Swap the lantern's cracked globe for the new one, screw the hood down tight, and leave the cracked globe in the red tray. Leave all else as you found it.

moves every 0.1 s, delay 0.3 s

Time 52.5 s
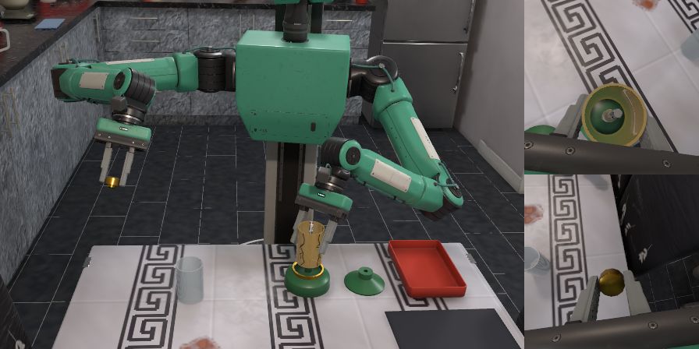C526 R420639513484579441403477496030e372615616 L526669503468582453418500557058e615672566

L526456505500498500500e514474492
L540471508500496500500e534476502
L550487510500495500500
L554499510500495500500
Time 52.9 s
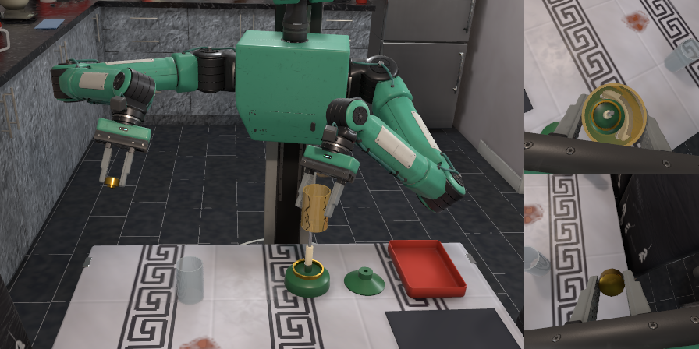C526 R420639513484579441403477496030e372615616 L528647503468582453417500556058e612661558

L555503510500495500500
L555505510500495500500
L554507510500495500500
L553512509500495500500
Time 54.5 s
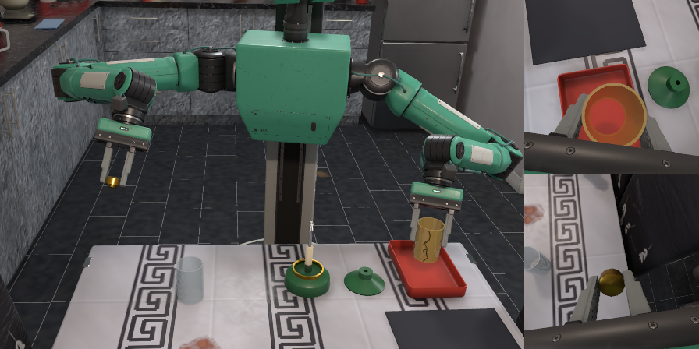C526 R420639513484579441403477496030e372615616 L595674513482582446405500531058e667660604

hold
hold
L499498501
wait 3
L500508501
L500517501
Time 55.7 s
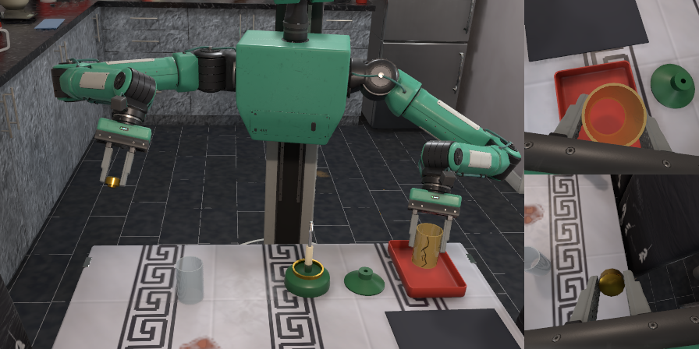C526 R420639513484579441403477496030e372615616 L594679513482582446405500531058e666661605

L500506501
hold
L500499501
hold
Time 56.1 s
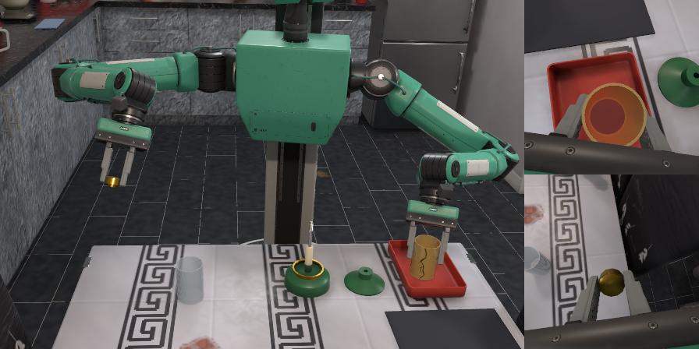C526 R420639513484579441403477496030e372615616 L594686513482582445405500531058e666663608

L500499501500500500527
hold
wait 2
L500498502
L502490507
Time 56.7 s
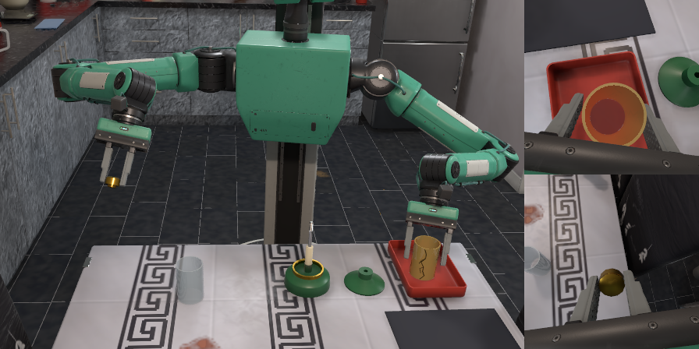C526 R420639513484579441403477496030e372615616 L594686513482582445405500531081e666663608

L504481513
L504469520
L501461524500501500500
L488460519500502500500
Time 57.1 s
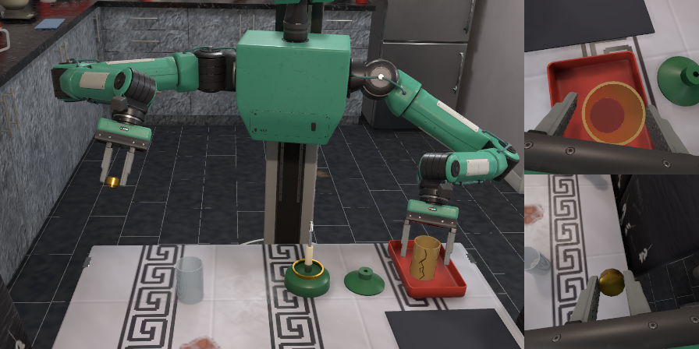C526 R420639513484579441403477496030e372615616 L595685514482582445405500531085e667663609

L472463511500504500500
L459470501500505500500
L453476495499506501500
L451479492499506501500
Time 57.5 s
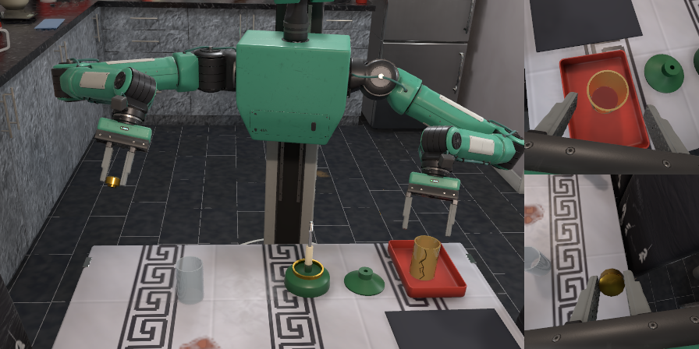C526 R421639513484579441403477496030e372615616 L594670522481581445405500532085e671655609

L451479492499505501500
L450479492499505500500
L451480492499506500500
L450480492499506501500
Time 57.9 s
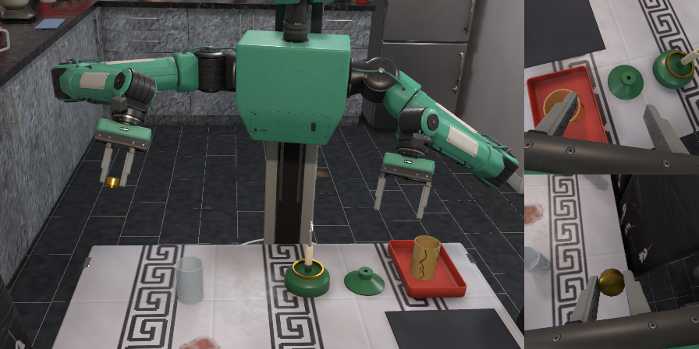C526 R420639512484579441403477496030e372615616 L575659521476581446408500540085e657661590

L450482492499506501500
L450486491499506501500
L449489490498506501500
L449493489498506501500
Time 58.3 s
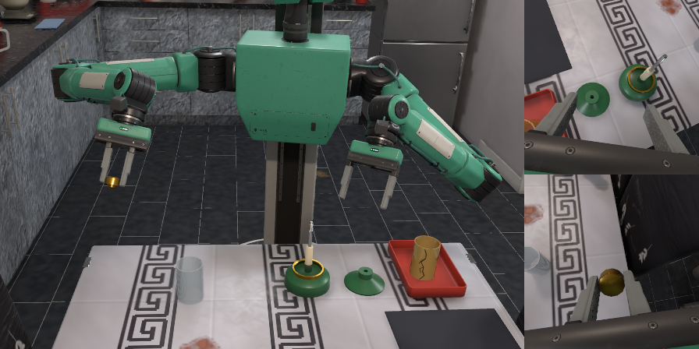C526 R420639513484579441403477496030e372615616 L553651517472580448412500547085e639661572

L449497489499506501500e457499481
L449502488499506501500e458501485
L450506487498506501500e461501489
L452510486498506501500
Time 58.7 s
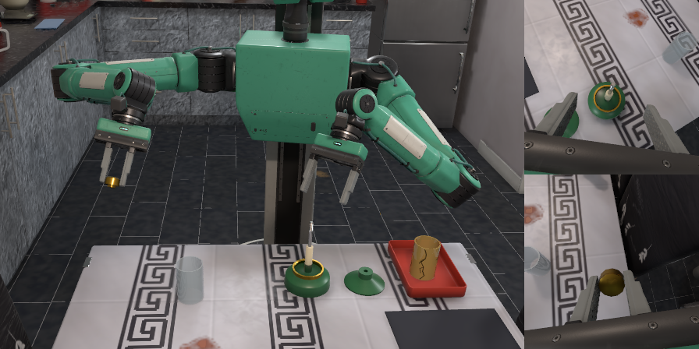C526 R420639513484579441403477496030e372615616 L530646513466579449416500555085e620658560

L453514486499506502500
L454519485499506502500
L456522485499505501500
L457524484498505501500
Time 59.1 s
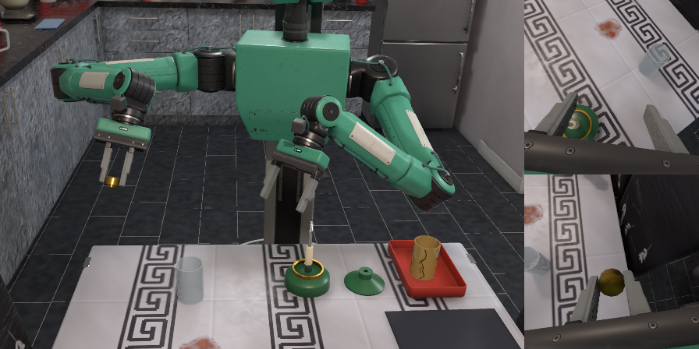C526 R420639513484579441403477496030e372615616 L508649507462578451422500562085e602658555

L458525485498506501500
L460526485499506501500
L463524486499505501500
L471519489499503501500
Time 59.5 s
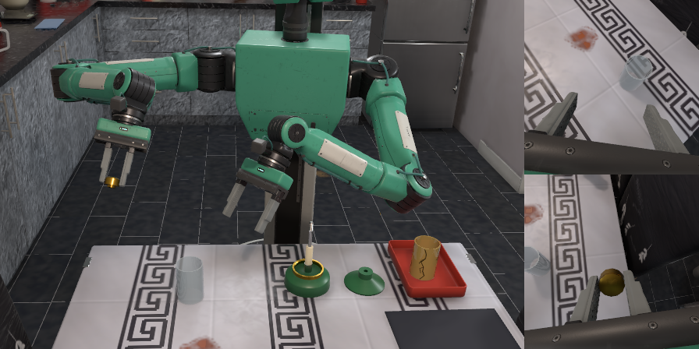C526 R420639513484579441403477496030e372615616 L488658501457577454427500569085e588659554

L481512493499502501500
L492506496
L499502499
L502500500500500501500
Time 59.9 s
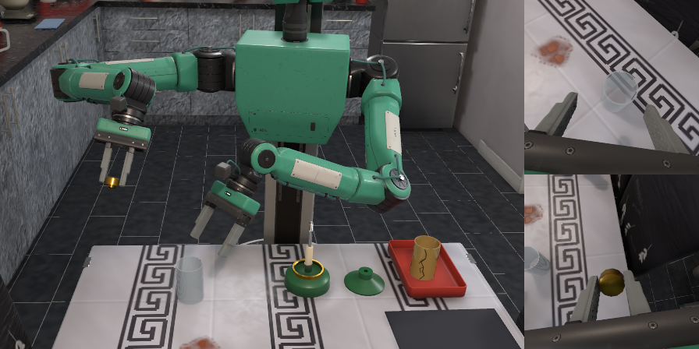C526 R420639513484579441403477496030e372615616 L471668496453577456433501574085e576660554

L502499501
L501500501
L498506500
L495513498
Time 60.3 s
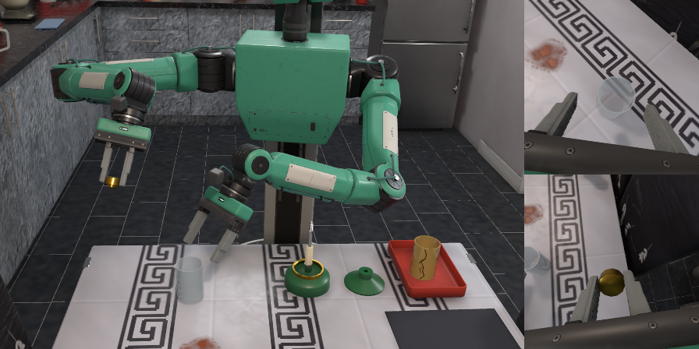C526 R420639513484579441403477496030e372615616 L468670495452576457433500575085e574660555

L492522496e490510506
L489526495500500501500
L489525494
L491520493
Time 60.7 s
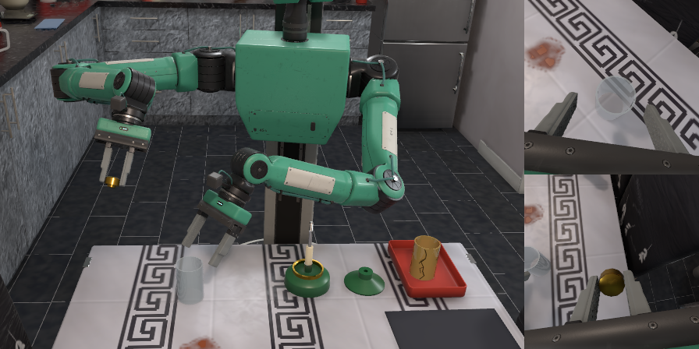C526 R420639513484579441403477496030e372615616 L467673494452576457433500575085e573661555

L492515494
L494510495
L497505497
hold
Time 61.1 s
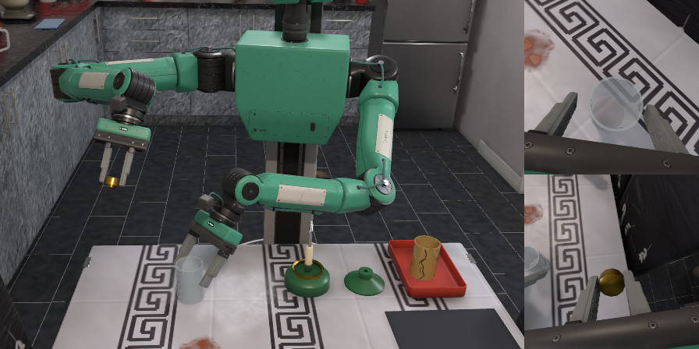C526 R420639513484579441403477496030e372615616 L462684491451576457433499575085e569664558

hold
hold
hold
hold
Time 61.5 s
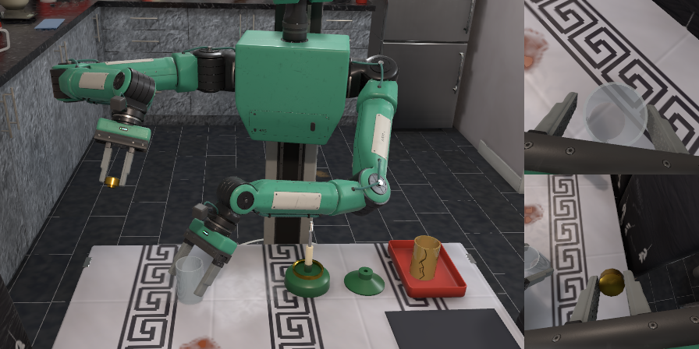C526 R420639513484579441403477496030e372615616 L460687490451576457433500575085e566664558

L502499501
hold
hold
hold
L501499501500500500469
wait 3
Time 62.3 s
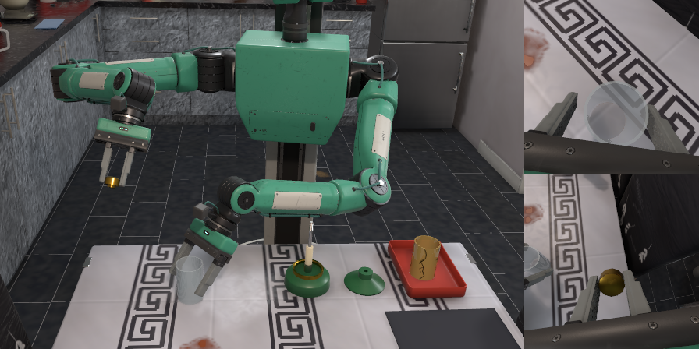C526 R420639513484579441403477496030e372615616 L460688490451576457433500575085e567664558

L502493501
L503484501500499500494
L505471501499498500500
L506459502499498500500
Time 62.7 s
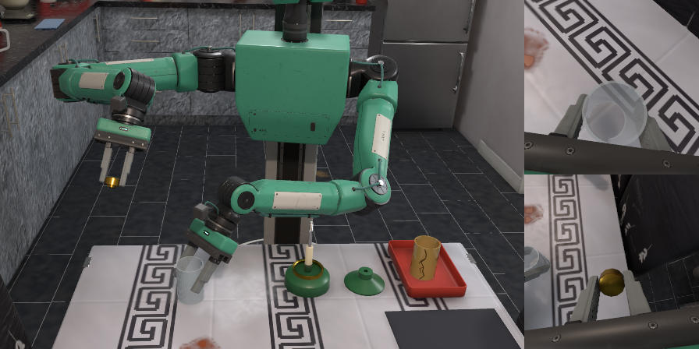C526 R420639513484579441403477496030e372615616 L460688490452576457433500575057e567664558

L509452503500497500500
L511450503500497500500
L516451504500496500500e503483492
L521454505501496500500
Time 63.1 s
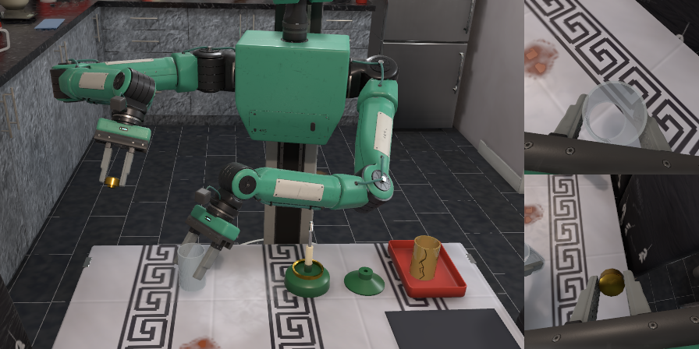C526 R420639513484579441403477496030e372615616 L462677490453576455432500573057e568660556

L527458507501496500500
L534463508500496500500
L541471510500496500500
L546479511500496500500
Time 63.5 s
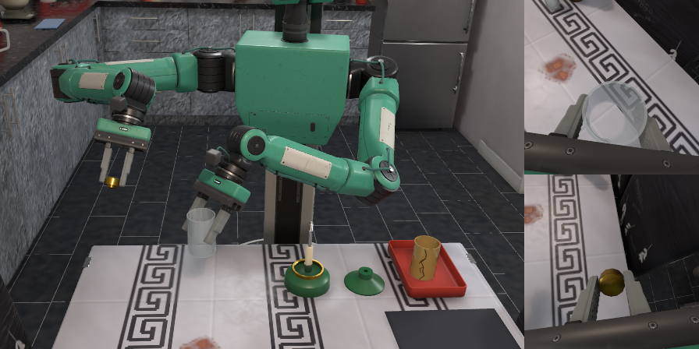C526 R420639513484579441403477496030e372615616 L468656491455576453428500569057e570652552

L549486511500496500500
L550493511500496500500
L551498511500497500500e537513508
L551501512501497500500
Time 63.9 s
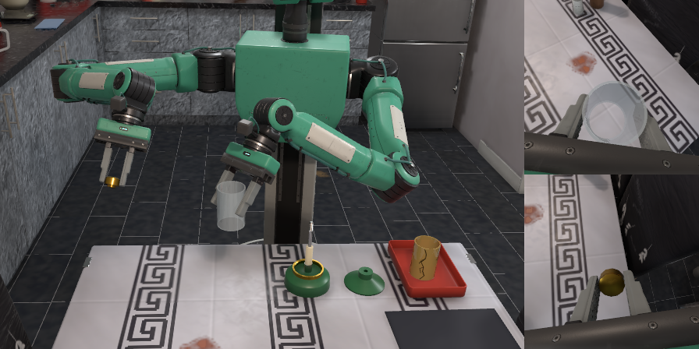C526 R420639513484579441403477496030e372615616 L485643494458576450424500565057e582650550

L550501512501497500500
L548501511500497500500
L542502509500497499500
L531501507
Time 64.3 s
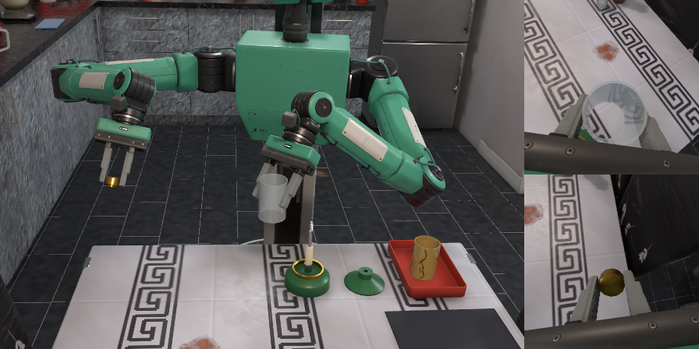C526 R420639513484579441403477496030e372615616 L506641498460576448420500560057e599654553

L518500505501499500500
L508500502
hold
hold
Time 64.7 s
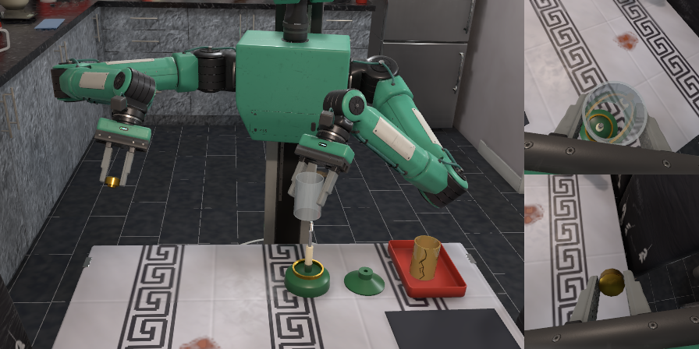C526 R420639513484579441403477496030e372615616 L524642502463576447418500557057e613656557

hold
L501510502
L501523502
L501537501499500500500
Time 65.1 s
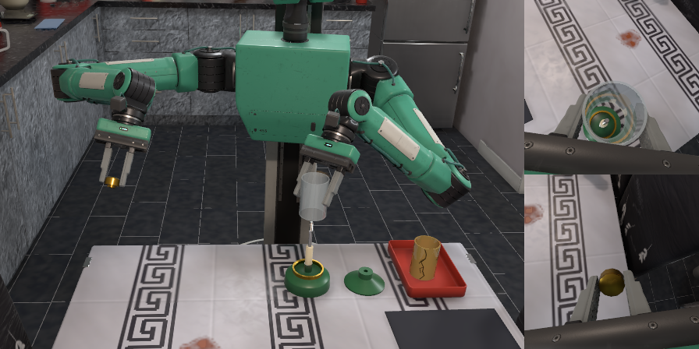C526 R420639513484579441403477496030e372615616 L526642502463576447418500557057e615656557

L501546500
L501551501
L501548501
L501538501
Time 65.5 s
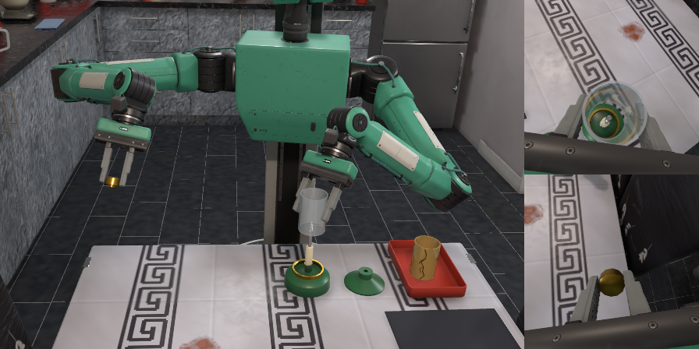C526 R420639513484579441403477496030e372615616 L526654502463576446418500557057e617661561

L501526501e500515511
L501512501
L500503501
hold
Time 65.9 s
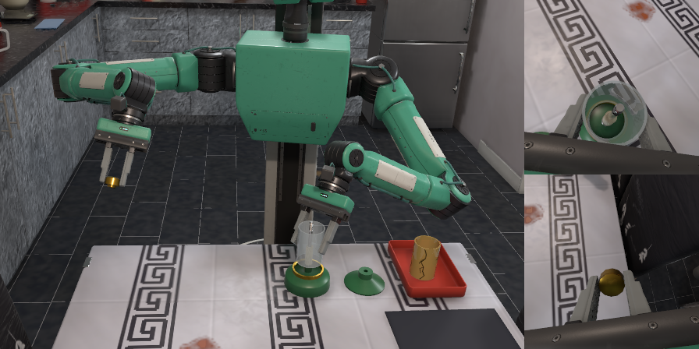C526 R420639513484579441403477496030e372615616 L526673502463576446418500557057e621671568

hold
L501502501500499500500
L500505502
L500507502
L500507501
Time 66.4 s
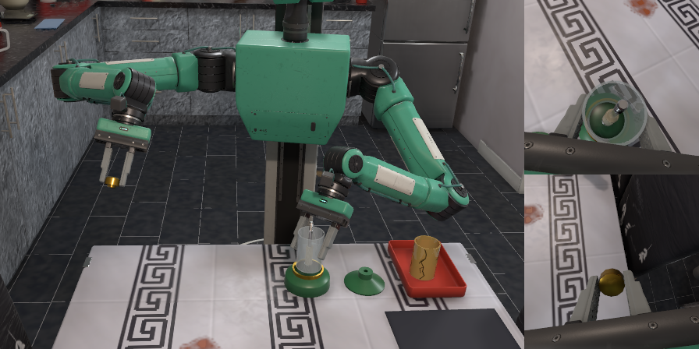C526 R420639513484579441403477496030e372615616 L526675502463576446418500557057e621673570

L501504501
hold
L501499501
hold
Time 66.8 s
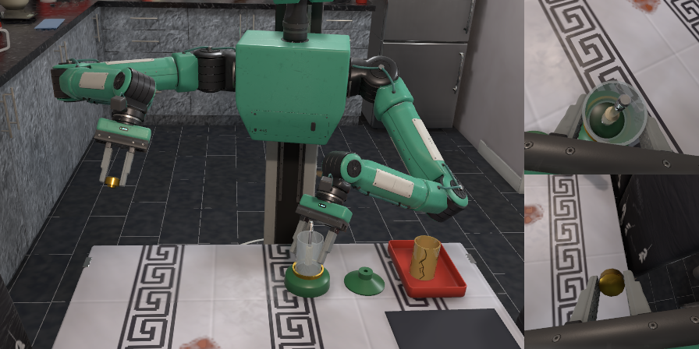C526 R420639513484579441403477496030e372615616 L525679502464576446417500556057e621675571

L501499501500500500523
hold
hold
hold
L501499502
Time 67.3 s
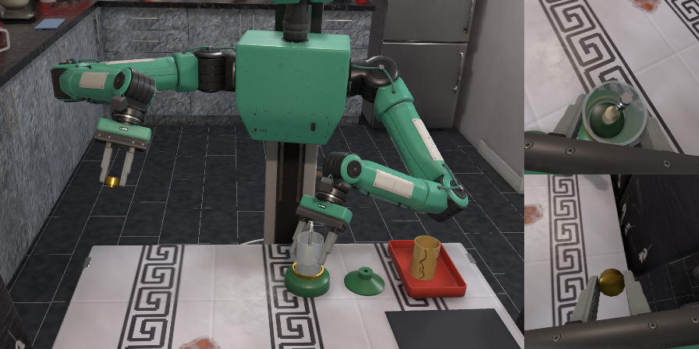C526 R420639513484579441403477496030e372615616 L525679502464576446417500556070e621675571

L505496508
L511492516
L518488526
L524486531
L533487527501499500500
